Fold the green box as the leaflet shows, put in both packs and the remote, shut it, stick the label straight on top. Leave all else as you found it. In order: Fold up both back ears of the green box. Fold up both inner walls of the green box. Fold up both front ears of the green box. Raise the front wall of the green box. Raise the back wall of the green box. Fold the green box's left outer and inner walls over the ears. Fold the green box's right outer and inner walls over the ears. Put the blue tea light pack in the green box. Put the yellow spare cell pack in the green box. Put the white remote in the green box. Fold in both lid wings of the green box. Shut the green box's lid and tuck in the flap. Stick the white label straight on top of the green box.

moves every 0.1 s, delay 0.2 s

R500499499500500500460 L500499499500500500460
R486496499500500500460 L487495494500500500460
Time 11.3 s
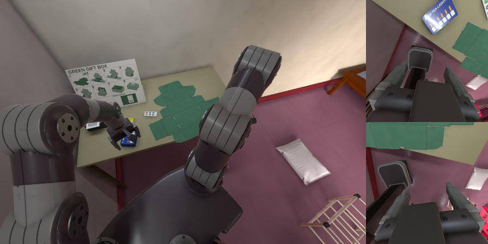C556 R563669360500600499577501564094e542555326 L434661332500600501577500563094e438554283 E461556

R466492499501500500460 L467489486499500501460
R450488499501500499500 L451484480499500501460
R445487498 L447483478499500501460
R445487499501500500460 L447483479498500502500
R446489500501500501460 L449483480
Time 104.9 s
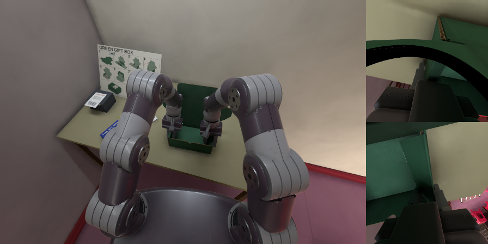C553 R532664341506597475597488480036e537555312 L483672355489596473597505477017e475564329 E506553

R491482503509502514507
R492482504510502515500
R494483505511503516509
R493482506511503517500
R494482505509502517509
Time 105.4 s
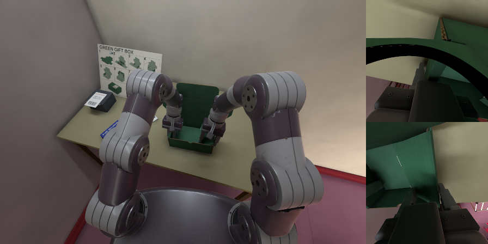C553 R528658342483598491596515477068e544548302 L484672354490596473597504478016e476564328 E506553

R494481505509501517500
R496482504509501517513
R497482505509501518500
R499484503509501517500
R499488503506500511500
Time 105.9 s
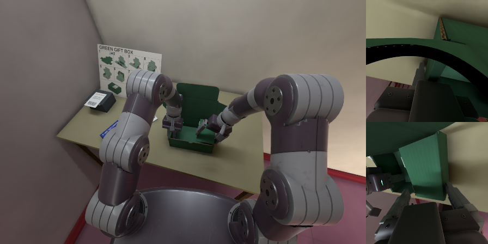C553 R526650343455589507587545479094e551545296 L484672354489596474597505478016e476564328 E506553

hold
hold
hold
hold
R501498501501499502500
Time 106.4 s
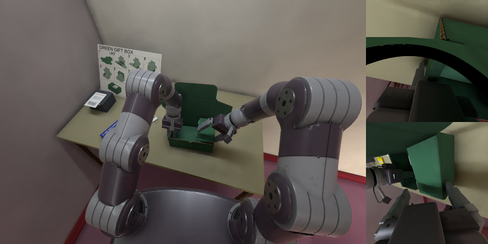C553 R526647344445583512581556482094e553545294 L484672354491596473598503479017e475564328 E506553

R503498500501498502500
R503498500501498501500
R500498500
hold
hold
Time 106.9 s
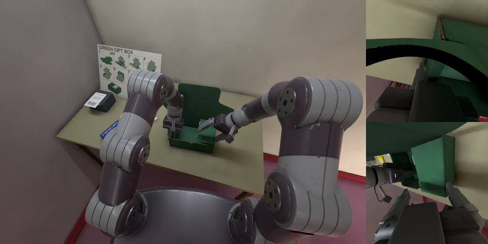C553 R527646344444582512581557485094e554545294 L484672354488596474597506478016e476564328 E506553

R500500500
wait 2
R497500500
R494500501500501500500
R492501501
R490502501
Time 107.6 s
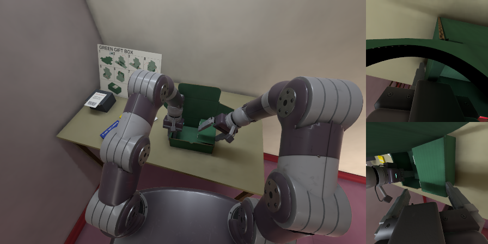C553 R527646344444582512581557484094e554545294 L484672354488596474597506478016e476564328 E506553

R489503501500500502500
R489504502
R490504502
hold
hold
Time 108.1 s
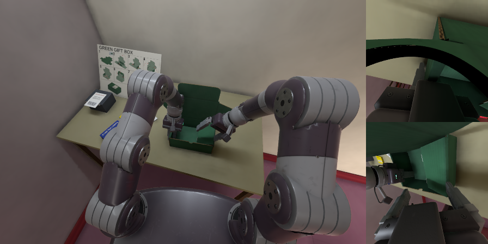C553 R525646345446584511582555484094e552545295 L484672354488596474597506477016e476565328 E506553

hold
hold
hold
hold
hold
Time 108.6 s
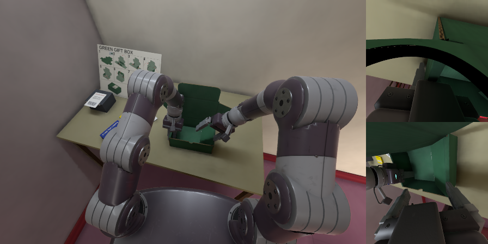C553 R525647345447584511582555484094e552545295 L484672354488596474597506477016e476564328 E506553

hold
hold
hold
hold
R497500500
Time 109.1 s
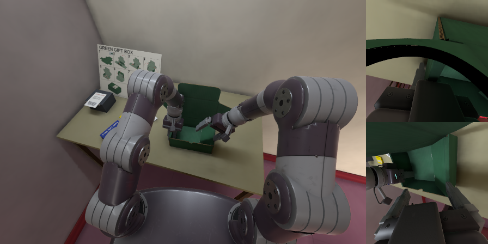C553 R525647345447584511582555484094e552545295 L484672354488596474597506477016e476564328 E506553

R502499499
R507501498500500502500
R510506497500500500496
R507513496499500497500
R502518497497500494491
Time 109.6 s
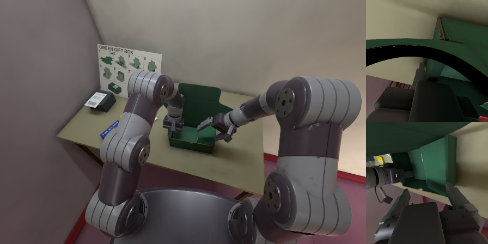C553 R528646344446583511582555484093e554545294 L484672354488596474597506477016e477564328 E506553

R495524497494500491500
R491524497493500489500
R492522497494500494500
R494520496496500500500
R501500501500500501500 L500500501500500500500
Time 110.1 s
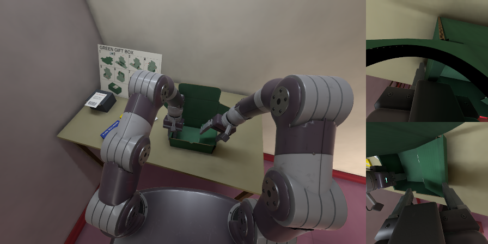C552 R528650345461592507590539481077e550544297 L485672355488596474597506477016e477565329 E506553

hold
R499500502500500503497 L500500501
hold
R498503499
hold
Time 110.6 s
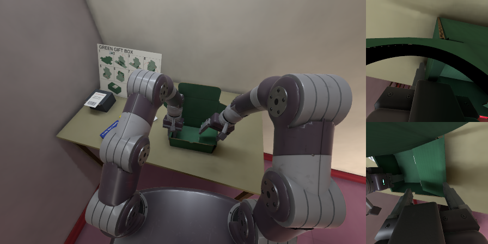C553 R529649344463593506591538481076e550544295 L484672354489596474597505477015e476564327 E506553

hold
R500501498500500501504
R502495497499500504500 L500502499
R506490495499500507508 L500503499
R517492494500500507500 L500505499
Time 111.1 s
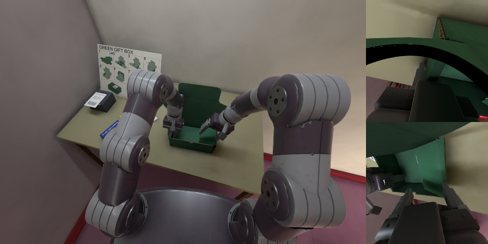C553 R529649344462592506590539481080e550544295 L484672354489596474597505477015e476564327 E506553

R527498493502500505506 L499506499
R527507495503500504500
R519515497503500504500
R506521499502500504500 L499506498
R496520500501500504500
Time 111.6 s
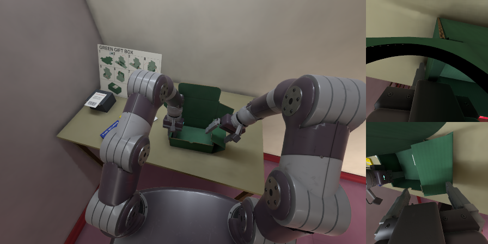C553 R538649342452587508586548482094e558545295 L484672355489596475597505477015e476564328 E506553

R493514500
R492510501500500502500
hold
hold
hold
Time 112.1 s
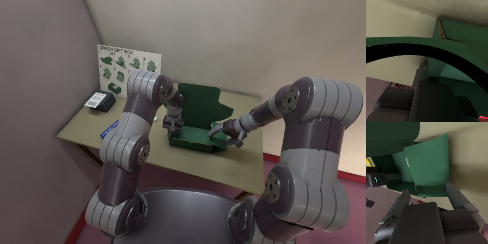C553 R540654342451587510585550483094e558548298 L484672355489596475597505478015e476564328 E506553

hold
R503506500501500506500
R513508499501500509500
R510511500502500512500
R499511501502500512500
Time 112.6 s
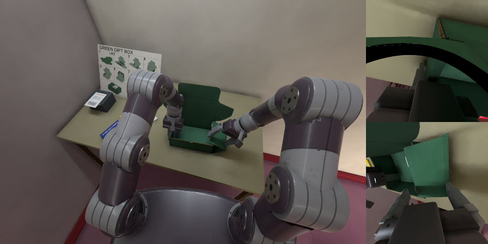C553 R542655341449586510584552483094e562549299 L484672355489596475597505477015e476564328 E506553

R487506503502500508500
R477498504
R470491505
R466488505
R463493504500499504500
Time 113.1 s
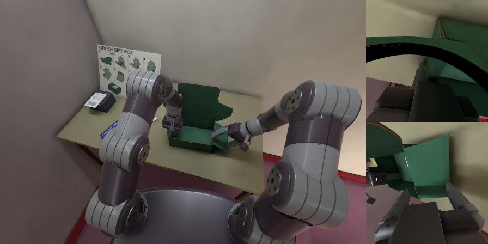C553 R541656342443581512579559484094e562550299 L483672356490596475597504478015e475564329 E506553

R461500503499499502496
R466510501498499497500
R474518499497499495500
R483520497498498499500
R501500501500500501500 L500501501500500500500
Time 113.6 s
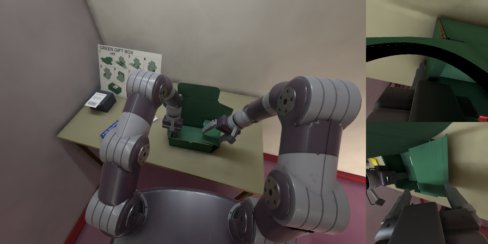C552 R531650345454588511586547482088e552544296 L484673356490596475597504478015e476565329 E506553

hold
hold
hold
hold
R500489499500499504500 L500502499
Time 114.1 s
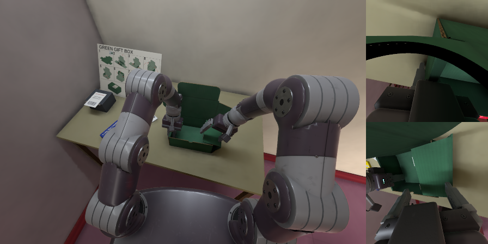C553 R531649344457590511588544482090e552544294 L484672355491597476597504478015e475564327 E506553

R504479498499499506504 L500503499
R518480496500499507500 L500505499
R532491493501499507500 L499506498
R539505493501500507500
R536517493501500507500
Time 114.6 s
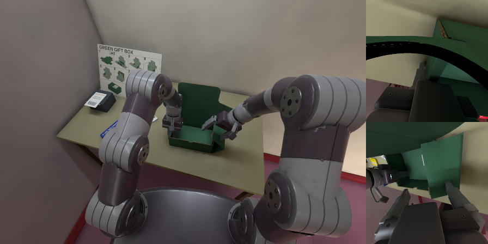C553 R536643343450586510584551483094e557542292 L484673356491597476597504478015e476564328 E506553

R525527494501500507500
R514530497501500506500
R505521498
R501509499
hold
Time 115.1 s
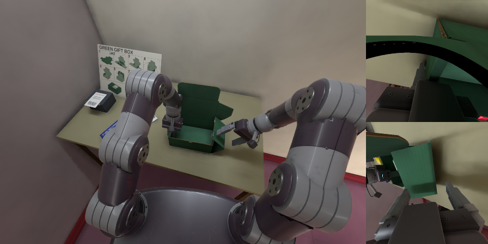C553 R548653341439579512577562484094e568551299 L484673356491597477597504478015e475564328 E506553

R499499499500500500500
hold
R500500500
hold
hold
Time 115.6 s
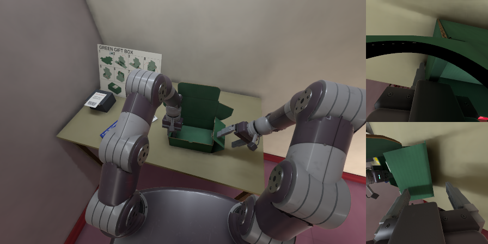C553 R549654341439579512577562484094e568551299 L484673356491597477597504478015e475564328 E506553

hold
hold
R499499499
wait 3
R491507501501501500500
R482512503
R472506505
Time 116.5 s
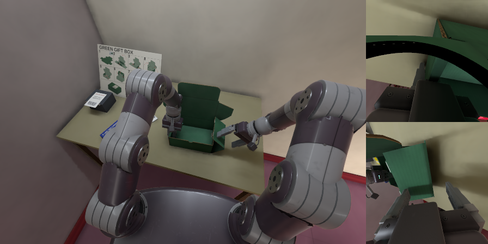C553 R548654341440579512577562484094e568552299 L484673356491597477597504478015e475564328 E506553

R467495507
R468487505
R473484504
R476486503
R478490501500500500490
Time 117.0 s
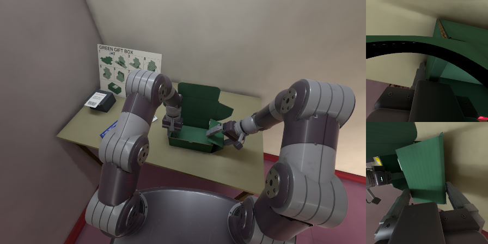C553 R534654343440579513577561484094e559550299 L484673356491597477597504478015e475564328 E506553

R485496499500500499500
R494502497499500496480
R497507498498500493500
R496509499498499491500
R497506500499499494500
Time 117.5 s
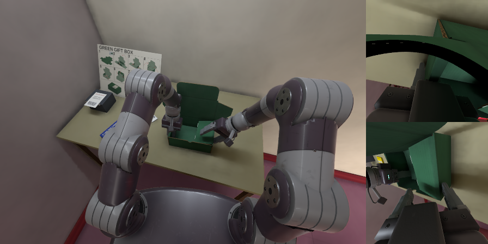C553 R528652343445583512581556483072e554547297 L483673356492597477597503478015e475564328 E506553

L501505497
hold
hold
hold
R496506498495500496493
R496510498491501491488
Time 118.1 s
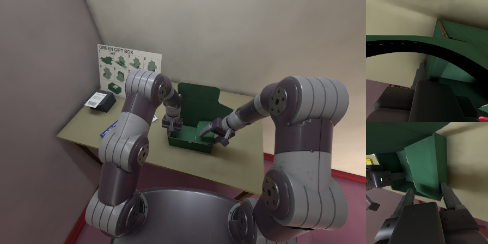C553 R528653343452587511586549482071e552546297 L484673356491597477597503477015e475564328 E506553

R495515499490501487500
R495519499489499487486
R496521498488498487500
R496522499487497489482
R499519498487497489500
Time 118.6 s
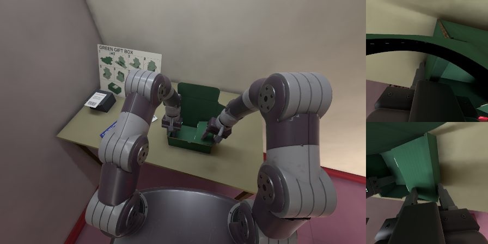C553 R529658343474597497594524476050e545548304 L483673356492597477597503478016e475564328 E506553

R499517499487497491485
R501515497484497496500
R501513498483498501490
R502509498488498503474
R502507499
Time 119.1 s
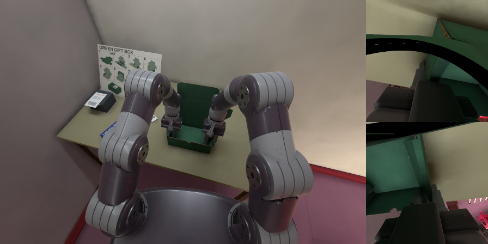C553 R532664341493595470597499477022e542557315 L483673357492597476597502478016e475564328 E506553

R502507499499499500500
hold
hold
hold
hold
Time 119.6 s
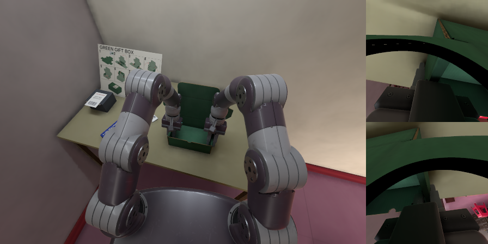C553 R533664341490593465597502477018e544558316 L484673356492597476597503477016e475564328 E506553

hold
hold
R498518499498501495510
R495527499497502493491
R498520498498501494472
